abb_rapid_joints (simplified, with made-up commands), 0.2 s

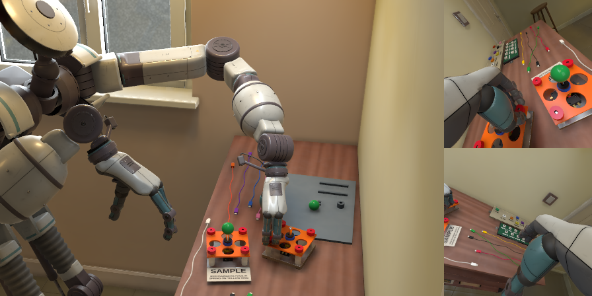R joints 83 65 -29 126 -113 98 -135, 618 -331 319, 0 0 -100, 100 0 0, 119, tips 21 -14 152, 30 130 154, 6 130 155. L joints 122 39 -113 91 110 -35 -21, 788 69 72, 0 -1 -100, -45 89 -1, 12, tips 24 -40 153, 34 -75 155, 9 -71 153. Torso joints 464. Base. Camera 1216 -1279 1059, -35 82 -45, 92 40 1
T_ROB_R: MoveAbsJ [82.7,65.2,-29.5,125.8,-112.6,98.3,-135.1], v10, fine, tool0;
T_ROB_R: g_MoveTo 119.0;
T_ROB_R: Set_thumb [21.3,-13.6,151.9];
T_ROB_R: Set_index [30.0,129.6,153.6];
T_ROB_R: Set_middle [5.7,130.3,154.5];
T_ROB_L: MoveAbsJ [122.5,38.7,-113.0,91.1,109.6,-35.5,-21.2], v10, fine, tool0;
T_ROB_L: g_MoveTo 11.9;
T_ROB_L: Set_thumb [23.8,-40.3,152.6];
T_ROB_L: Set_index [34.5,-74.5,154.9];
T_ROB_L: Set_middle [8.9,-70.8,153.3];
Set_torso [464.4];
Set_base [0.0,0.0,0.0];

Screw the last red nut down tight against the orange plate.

T_ROB_L: MoveAbsJ [122.3,38.7,-112.8,91.0,109.9,-35.7,-21.9], v10, fine, tool0;
T_ROB_L: g_MoveTo 0.0;
T_ROB_L: Set_thumb [16.9,-63.3,143.6];
T_ROB_L: Set_index [31.3,-58.6,149.1];
T_ROB_L: Set_middle [8.8,-64.7,150.4];
